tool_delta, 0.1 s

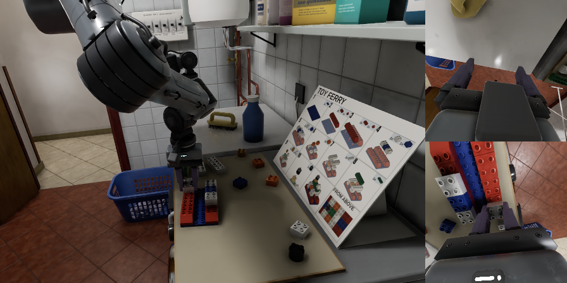R -99 421 656, -1 100 0, -100 -1 -1, 30. L -110 338 1136, 0 100 0, 17 0 -98, 94. Base. Camera 474, -3 40 91, 100 7 0

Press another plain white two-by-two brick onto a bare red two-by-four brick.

R500500499500500500515 L500500499 B500500500
